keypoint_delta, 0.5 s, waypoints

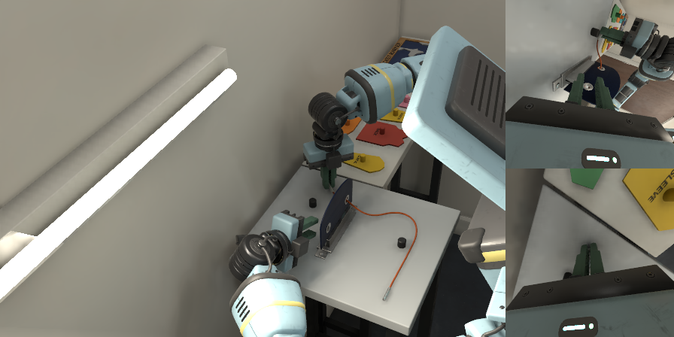R 104 957 1117, 0 100 0, 96 0 27, 5. L 45 906 913, 58 37 73, 20 -93 32, 22. Base. Camera 969, -5 63 78, 100 9 0

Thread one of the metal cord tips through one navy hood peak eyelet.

R499503499483500495520500505 L499500500501501499501501499 B500500500
